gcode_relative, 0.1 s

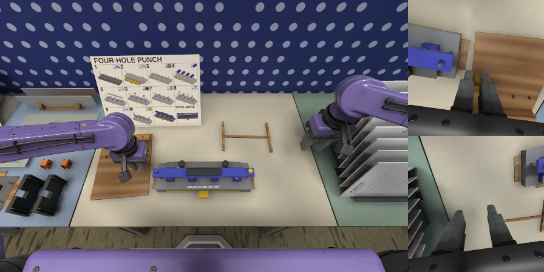R 409 -325 217, 0 0 -100, 0 100 0, 37. L 382 216 125, 0 1 -100, -1 100 1, 14. Base. Head 0 57. Camera 120 0 718, 54 0 -84, 0 -100 0

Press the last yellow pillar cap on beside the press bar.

T2 G91 G1 X-2.6 Y-10.8 Z3.6 A0.0 B0.0 C0.0 S0.0
